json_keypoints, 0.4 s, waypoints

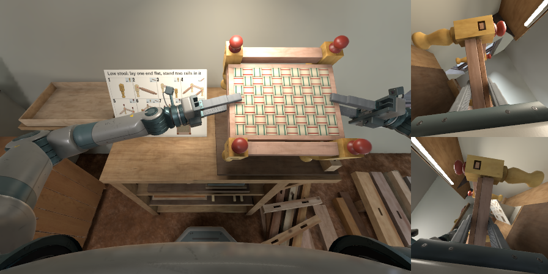R 522 -391 290, 24 97 10, 39 0 -92, 44. L 523 -98 290, 23 -97 10, -39 0 92, 44. Base. Head 0 54. Camera 130 -4 650, 58 0 -82, 0 -100 0
{"right": {"points": [493.1, -506.8, 277.5, 509.1, -391.0, 319.1, 534.1, -390.9, 260.5]}, "left": {"points": [495.7, 18.1, 278.4, 511.0, -98.0, 319.7, 536.0, -98.0, 261.1]}, "base": [0.0, 0.0, 0.000], "head": [0.001, 0.949]}

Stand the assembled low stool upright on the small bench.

{"right": {"points": [526.6, -545.7, 223.7, 557.9, -430.2, 238.5, 560.1, -430.2, 214.9]}, "left": {"points": [529.7, -21.1, 225.4, 558.7, -137.2, 239.8, 560.9, -137.2, 216.1]}, "base": [-0.1, 0.0, 0.000]}
